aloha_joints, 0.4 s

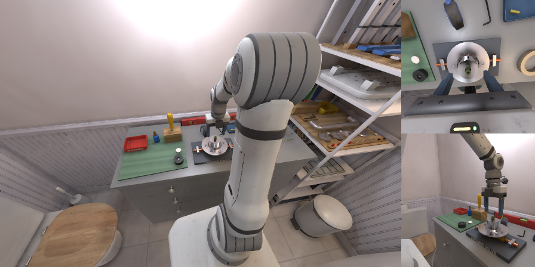R joints 13 11 119 0 50 -6, 472 -93 154, 0 0 -100, -12 -99 0, 72. Torso joints 510. Base. Camera 2 127 664, 68 -20 -70, -28 -96 0
[0.221, 0.194, 2.070, -0.003, 0.880, -0.100, 0.65, 0.510, 0.000, 0.000, 0.000]

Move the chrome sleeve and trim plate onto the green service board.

[0.220, 0.212, 2.081, -0.006, 0.851, -0.096, 0.65, 0.510, 0.000, 0.000, -0.001]
